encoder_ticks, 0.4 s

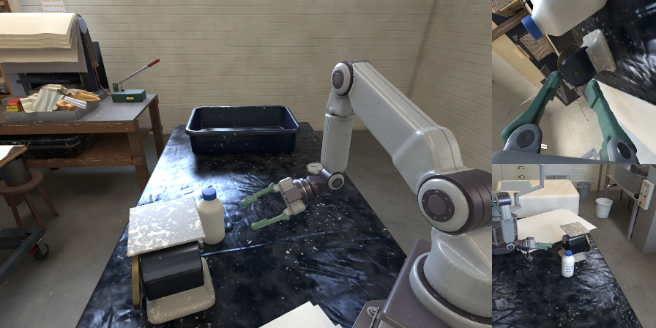R joints 32 63 121 92 72 -50, 395 -2 151, 51 80 -31, -71 20 -67, 44. Camera 61 392 573, 59 -65 -48, -74 -67 0
2409,2768,3428,3099,2870,1483,44

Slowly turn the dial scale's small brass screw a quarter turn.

2344,2971,3307,3123,3046,1738,41
